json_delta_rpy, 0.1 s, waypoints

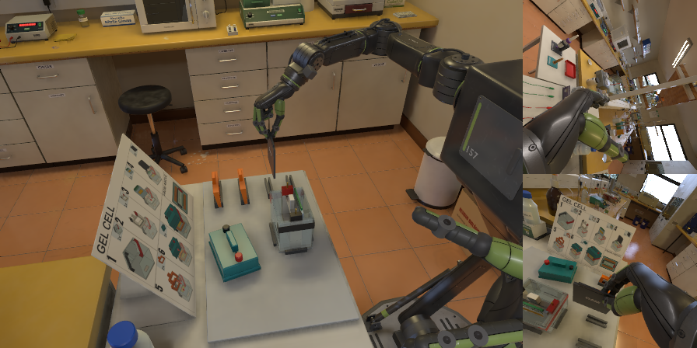R 468 -357 1042, 9 29 -95, 99 -9 7, 0, tips 15 39 124, 24 54 125, 5 54 125, -10 42 57, -22 41 52. L 467 319 1305, 91 -37 17, -40 -86 32, 96, tips 15 12 123, 21 -106 124, 4 -106 125, -13 -107 122, -28 -104 102. Base. Camera 639 488 1586, -13 -77 -62, -98 20 -4

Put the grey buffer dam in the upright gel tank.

{"right": {"position": {"x": 0.8, "y": 49.1, "z": 15.0}, "rotation": {"roll": 0.0, "pitch": 0.3, "yaw": -0.5}, "grip": 0.01, "thumb": {"thumb_x": 2.9, "thumb_y": 19.3, "thumb_z": -7.5}, "index": {"index_x": -2.6, "index_y": -9.7, "index_z": -3.9}, "middle": {"middle_x": -0.3, "middle_y": -8.7, "middle_z": -4.6}, "ring": {"ring_x": -0.5, "ring_y": 0.6, "ring_z": -0.5}, "little": {"little_x": 0.3, "little_y": 0.1, "little_z": -0.3}}, "left": {"position": {"x": -0.4, "y": 0.4, "z": 0.1}, "rotation": {"roll": 0.0, "pitch": -0.1, "yaw": 0.0}}, "base": {"forward": 0.0, "left": 0.4, "turn_left": 0.0}}
